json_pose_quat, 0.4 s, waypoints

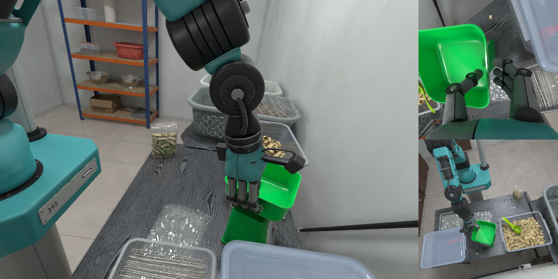R 536 17 934, 29 8 -95, -40 -89 -19, 16, tips 0 -17 121, 19 14 123, 0 15 123, -19 14 123. Camera 452 -306 1216, -3 89 -46, 99 9 10
{"arm": {"position": [0.536, 0.017, 0.934], "rotation": [0.070, -0.964, 0.219, -0.136], "gripper": 0.016, "thumb": [0.000, -0.017, 0.121], "index": [0.019, 0.014, 0.123], "middle": [0.000, 0.015, 0.123], "ring": [-0.019, 0.014, 0.123]}}

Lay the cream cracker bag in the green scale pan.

{"arm": {"position": [0.509, 0.033, 0.997], "rotation": [0.071, -0.963, 0.219, -0.139], "gripper": 0.024, "thumb": [0.000, -0.021, 0.121], "index": [0.019, 0.020, 0.123], "middle": [0.000, 0.019, 0.123], "ring": [-0.019, 0.020, 0.123]}}
